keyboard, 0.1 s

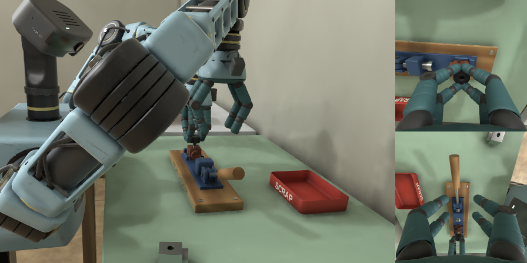R 45 150 595, 0 100 0, -97 0 -25, 43, tips 19 -29 131, 19 30 131, -19 30 131, -19 -30 131. L 7 239 805, 0 100 0, -29 0 96, 0, tips 19 7 129, 19 -8 129, -19 -3 129, -19 5 130. Base. Camera 1186, 2 27 96, 100 -6 0

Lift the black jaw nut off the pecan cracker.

L> a1 r8 w3 thumb 0 1 1 index 0 -2 2 middle 0 -3 2 ring 0 2 2
